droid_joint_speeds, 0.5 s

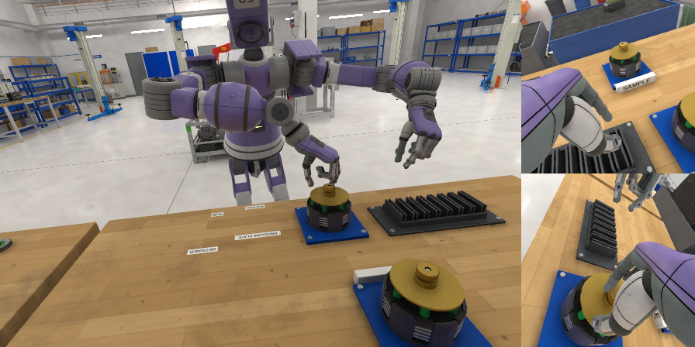R joints 110 25 -100 100 75 -45 21, 483 64 119, -1 0 -100, 50 87 -1, 24, tips 15 18 124, 17 69 125, 7 44 74, -10 40 66. L joints 83 68 -60 99 88 -53 23, 537 260 168, -7 -37 -93, -98 17 0, 11, tips 15 -28 124, 15 -66 126, 6 -43 74, -10 -40 66. Torso joints 469. Base. Camera 1045 -217 440, -89 18 -41, 24 97 -9

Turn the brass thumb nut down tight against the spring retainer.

[0.07, -0.07, 0.09, -0.12, 0.17, -0.09, -0.12, 0.71, 0.000, 0.000, 0.000, -0.001, -0.002, 0.000, 0.000, 0.000, 0.000, 0.000, 0.000, 0.000, 0.00, 0.01, 0.00, 0.01, 0.00, 0.00, 0.00, 0.89, 0.000, 0.000, 0.000, 0.000, 0.000, 0.000, 0.000, 0.000, 0.000, 0.000, 0.000, 0.000, 0.000, 0.001, 0.000, 0.000]
